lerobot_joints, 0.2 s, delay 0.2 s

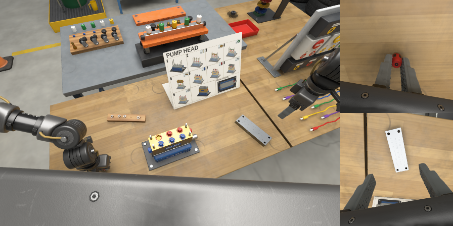R joints 109 59 -122 115 -71 1 100, 441 -417 252, 1 0 -100, -69 72 -1, 76. L joints 60 48 -121 127 -53 -47 -13, 239 300 27, 0 0 -100, 14 -99 0, 16. Torso joints 871. Base. Head 3 60. Camera 117 3 750, 50 2 -87, 5 -100 0
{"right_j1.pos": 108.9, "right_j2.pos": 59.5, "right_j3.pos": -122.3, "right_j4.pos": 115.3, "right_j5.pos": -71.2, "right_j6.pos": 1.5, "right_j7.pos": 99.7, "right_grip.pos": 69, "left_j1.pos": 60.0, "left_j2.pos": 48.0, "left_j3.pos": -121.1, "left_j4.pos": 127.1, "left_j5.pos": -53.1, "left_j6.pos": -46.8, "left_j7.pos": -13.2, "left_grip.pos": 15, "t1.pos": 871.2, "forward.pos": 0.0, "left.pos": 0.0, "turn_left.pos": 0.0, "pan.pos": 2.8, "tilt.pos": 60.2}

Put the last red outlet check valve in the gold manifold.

{"right_j1.pos": 108.8, "right_j2.pos": 59.5, "right_j3.pos": -122.3, "right_j4.pos": 115.1, "right_j5.pos": -71.2, "right_j6.pos": 1.5, "right_j7.pos": 99.5, "right_grip.pos": 69, "left_j1.pos": 63.7, "left_j2.pos": 44.7, "left_j3.pos": -121.7, "left_j4.pos": 130.7, "left_j5.pos": -60.0, "left_j6.pos": -46.1, "left_j7.pos": -1.2, "left_grip.pos": 0, "t1.pos": 871.2, "forward.pos": 0.0, "left.pos": 0.0, "turn_left.pos": 0.0, "pan.pos": 2.8, "tilt.pos": 60.2}
